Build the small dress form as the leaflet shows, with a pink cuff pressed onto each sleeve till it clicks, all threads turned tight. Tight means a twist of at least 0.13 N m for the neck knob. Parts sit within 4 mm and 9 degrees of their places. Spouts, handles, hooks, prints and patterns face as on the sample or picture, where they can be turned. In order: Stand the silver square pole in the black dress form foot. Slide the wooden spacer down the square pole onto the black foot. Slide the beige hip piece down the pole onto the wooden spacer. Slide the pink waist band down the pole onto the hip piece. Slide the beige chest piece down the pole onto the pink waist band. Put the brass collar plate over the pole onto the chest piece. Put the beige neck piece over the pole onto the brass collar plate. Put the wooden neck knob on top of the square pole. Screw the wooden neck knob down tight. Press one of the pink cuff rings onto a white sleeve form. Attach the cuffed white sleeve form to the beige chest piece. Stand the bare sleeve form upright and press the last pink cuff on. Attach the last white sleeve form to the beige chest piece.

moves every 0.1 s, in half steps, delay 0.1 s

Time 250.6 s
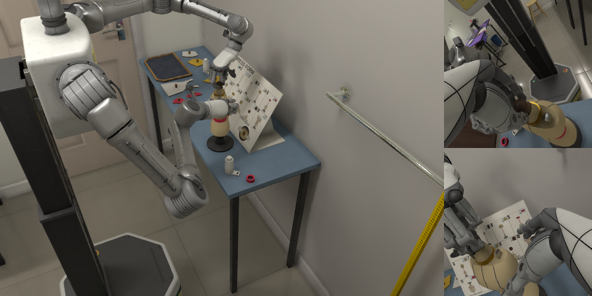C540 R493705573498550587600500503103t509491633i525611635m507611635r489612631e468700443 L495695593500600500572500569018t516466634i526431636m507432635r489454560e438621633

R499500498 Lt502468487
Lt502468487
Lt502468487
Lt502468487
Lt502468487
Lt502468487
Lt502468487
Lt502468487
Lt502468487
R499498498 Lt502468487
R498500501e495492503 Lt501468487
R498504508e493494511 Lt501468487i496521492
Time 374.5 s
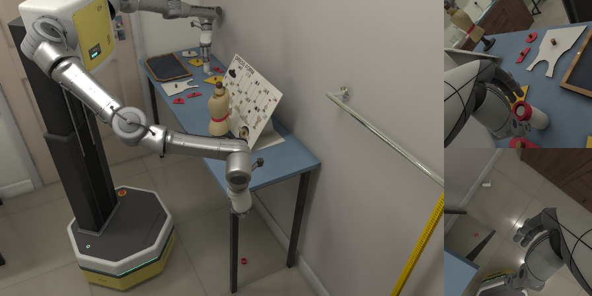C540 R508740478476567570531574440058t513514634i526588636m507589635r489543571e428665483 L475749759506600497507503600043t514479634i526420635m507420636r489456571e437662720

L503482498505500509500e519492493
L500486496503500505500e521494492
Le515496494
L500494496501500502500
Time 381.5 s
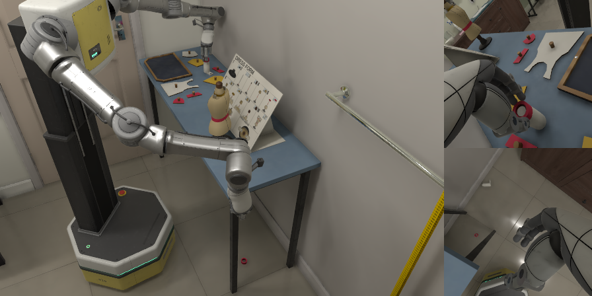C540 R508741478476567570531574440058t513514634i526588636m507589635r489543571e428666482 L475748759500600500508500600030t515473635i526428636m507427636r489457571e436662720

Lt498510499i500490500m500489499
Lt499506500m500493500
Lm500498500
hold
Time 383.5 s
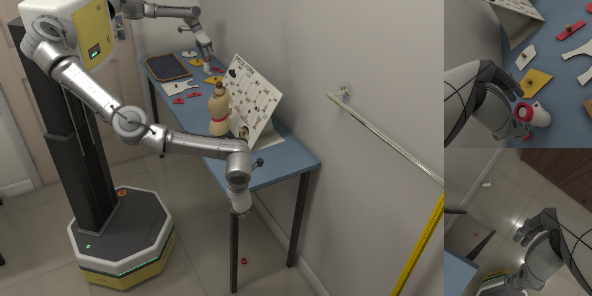C540 R508741478476567570531574440058t513514634i526588636m507589635r489543571e428665483 L475748758513599511438499578041t514477634i526420635m507419635r489457571e385668733

L500516500t500502500i500499500r500500501
L500510500t499504501
hold
hold
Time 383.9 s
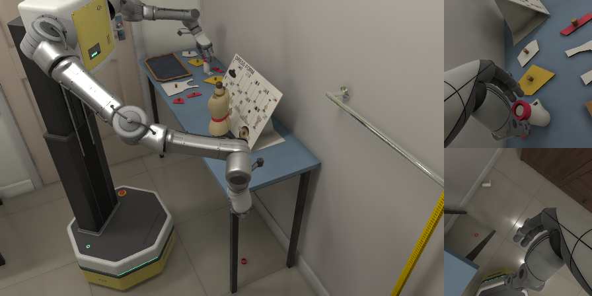C540 R508741478476567570531574440058t513514634i526588636m507589635r489543571e428665483 L475750758513599511436500577043t514479634i526420635m507419635r489457571e386670732

Lt501497500i500504500m500503500
Lt501494500i500505500m500505500
Li500505500
Lt501495500i500505500m500505500
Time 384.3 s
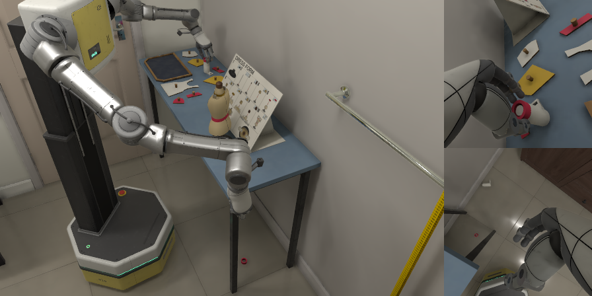C540 R508741478476567570531574440058t513514634i526588636m507589635r489543571e428665483 L475750758513598511436500577035t514475634i526424635m507423635r489457572e385670732

Lt501496500i500505500m500505500
Lt500501500i500505500m501500500
Lt500501500i500505500m500499500
Lt501495499i500501500m500502499
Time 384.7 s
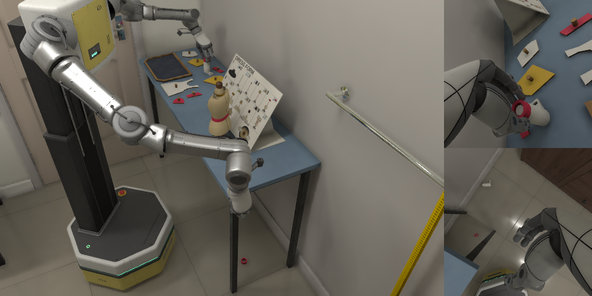C540 R508741478476567570531574440058t513514634i526588636m507589635r489543571e428665483 L475750758513598511436500577031t514474635i526429636m507425635r489457572e386670732

Lt501486497i499503499m499506498r500500498
Lt502485497i499504499m500507499r500500497
Lt501486497i499506498m500507498r500500497
Lt501486497i499507498m500508498r500500497
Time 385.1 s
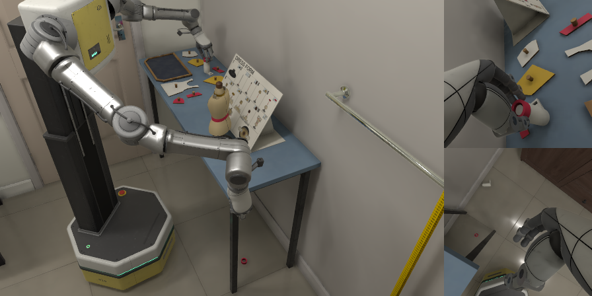C540 R508741478476567570531574440058t513514634i526588636m507589635r489543571e428665483 L475750759513598511436500577028t515472634i526429636m507426636r489457569e386670732

Lt501486496r500500497
Lt501486496r500500497
Lt501486496r500499497
L497500499t502478494i498510497m499511496r500499497
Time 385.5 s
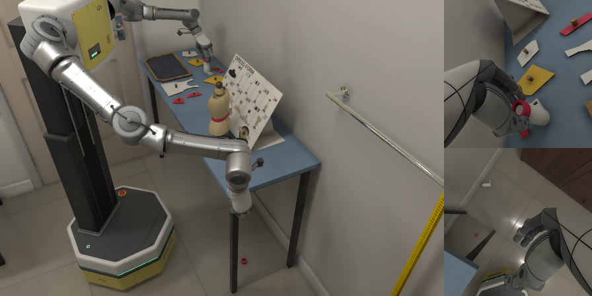C540 R508741478476567570531574440058t513514634i526588636m507589635r489543571e428665483 L475750758513598511436500577028t515471634i526429635m507426636r489457565e386670732

L497506499t503471490i498514495m499515494r500499497
L498512501t503471490r500499497
L498518501500498500500t503467488i498515495m500516494
L498524501t504463485i497517494m500518493r500499499
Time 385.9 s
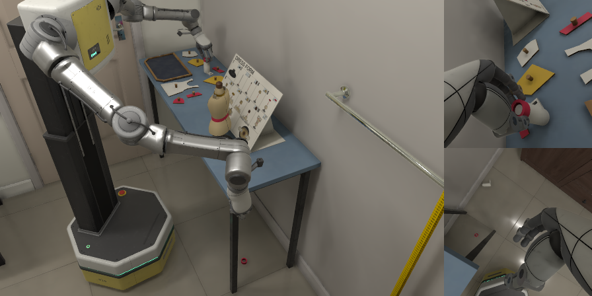C540 R508741477476567570531574440058t513514634i526588636m507589635r489543571e428665483 L475751759514598511436500577026t515471634i526430635m506427635r489455561e386670731

L498530501t505460482i497519493m500519492r500498499
L499530503498500501500t505460482
Lt505460483i497518494
L497528502498500501500t505459483
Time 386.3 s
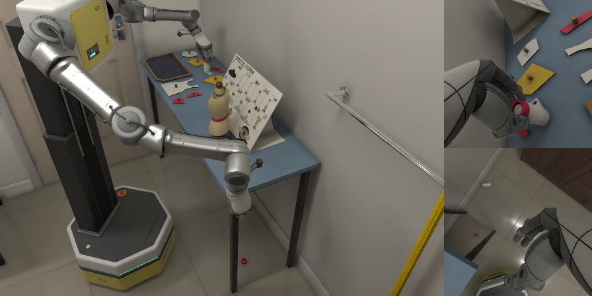C540 R507741477476567570531574440058t513514634i526588636m507589635r489543571e429665483 L475751759514598511436501577025t515471633i526431634m507428634r489453560e387671731

L497528502t505459483
Lt505459482
L498524504t504464486i498515495m499516495
L499516503t503468489i498513496m499514496
L498508501t503471490i498511497m499513496
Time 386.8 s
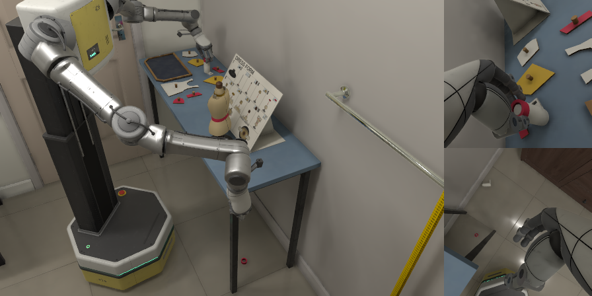C540 R507741477476567570531574440058t513514634i526588636m507589635r489543571e429665483 L475751758514598511436501577025t515471634i526431634m507428634r489453560e387671731

L498498501t503473491i498510497m500512496
L498488501t502474492m500511496
L498476501t502476493i498510497m500511496
L497468499t502480495i498508498m500510497
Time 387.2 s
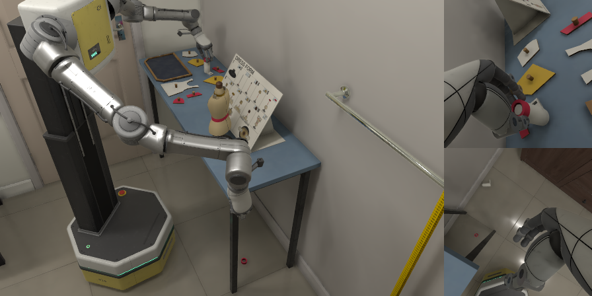C540 R508741478476567570531574440058t513514634i526588636m507589635r489543571e428665483 L476751759514599511436501577026t515471634i526431635m506427635r489453560e386670731

L495470496t501484496i499506499m500508498
L496478498t501483496
Lt502481495i499508498m500510497
Lt502479494i498510497m500511496
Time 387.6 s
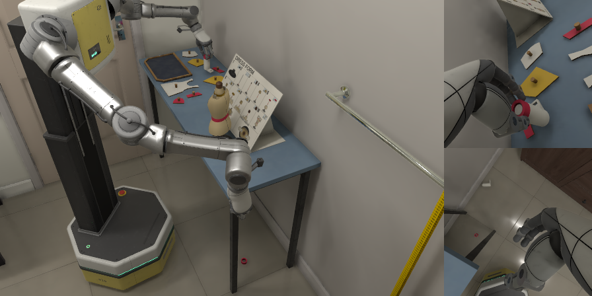C540 R508740477476567570531574440058t513514634i526588636m507589635r489543571e428665483 L475745759514598511436501577027t515471634i526430635m506426635r489453560e384668733

Lt502479494m500512496
Lt502479494
Lt502479494
R496494505502500499500m500499500 L496490498t502479494
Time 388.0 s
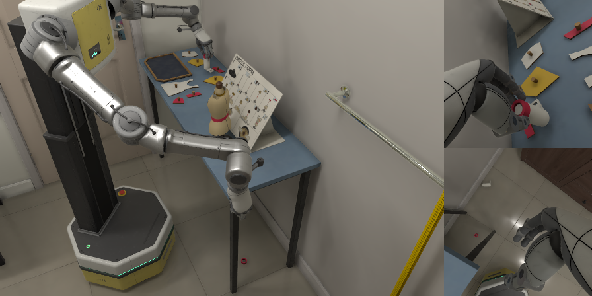C540 R508740478476567570531574440058t513514634i526588636m507589635r489543571e428665483 L476745759514598511436501577027t515471634i526430635m507426635r489453560e384668733

R497486514502500496500 L496478498t502479494
R497470530507502491500 L498462497t502479494
R497452550512502486500 L499444491497500499500t502479494e489468516
R498438567517502481500 L504434475493500500500t502479494
